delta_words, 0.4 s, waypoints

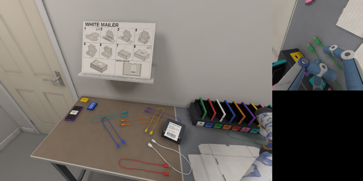R 803 662 395, 61 79 -11, -77 62 14, 34, tips 0 29 103, 20 11 146, -20 11 146. Base. Camera 721, 0 60 80, 100 0 0

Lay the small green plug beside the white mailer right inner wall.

R right 0 tipaway 0 close 10t500500500i493497500m507497500 B500500500
